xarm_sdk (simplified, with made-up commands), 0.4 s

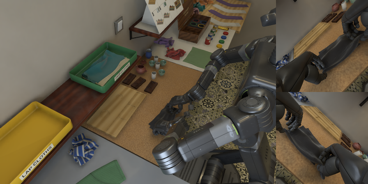R 346 -28 22, 0 3 -100, 98 18 1, 16, tips 15 31 125, 21 62 125, 4 62 125, -13 63 122, -28 65 109. L 349 150 21, -1 -3 -100, -98 20 0, 16, tips 15 -32 125, 21 -62 125, 4 -62 125, -13 -63 122, -28 -65 110. Base. Camera 142 795 1047, 35 -60 -72, -87 -50 0
right.set_servo_cartesian([346.2, -27.9, 22.1, 179.7, -1.5, 100.4])
right.set_gripper_position(145)
right.move_thumb(15.0, 31.1, 124.6)
right.move_index(20.8, 62.4, 125.3)
right.move_middle(3.9, 62.4, 125.1)
right.move_ring(-12.7, 62.8, 122.1)
right.move_little(-27.9, 64.8, 109.3)
left.set_servo_cartesian([348.8, 150.1, 20.9, 180.0, -1.7, -101.3])
left.set_gripper_position(140)
left.move_thumb(15.0, -31.6, 124.5)
left.move_index(20.9, -62.4, 125.3)
left.move_middle(4.1, -62.4, 125.4)
left.move_ring(-12.8, -62.8, 121.9)
left.move_little(-27.8, -64.8, 109.6)
base.move(0.0, 0.0, 0.0)

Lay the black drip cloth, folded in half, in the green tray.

right.set_servo_cartesian([347.6, -27.8, 34.5, 179.7, -1.5, 100.4])
right.set_gripper_position(220)
right.move_thumb(14.9, 27.3, 124.7)
right.move_index(20.8, 66.2, 125.2)
right.move_middle(3.9, 66.4, 125.1)
right.move_ring(-12.7, 66.8, 122.1)
right.move_little(-28.0, 68.9, 109.3)
left.set_servo_cartesian([350.3, 150.1, 32.6, 180.5, -1.4, -101.4])
left.set_gripper_position(226)
left.move_thumb(14.9, -27.2, 124.5)
left.move_index(20.9, -66.2, 125.3)
left.move_middle(4.0, -66.4, 125.4)
left.move_ring(-12.8, -66.9, 121.9)
left.move_little(-27.8, -69.0, 109.6)
base.move(0.0, -0.1, 0.0)
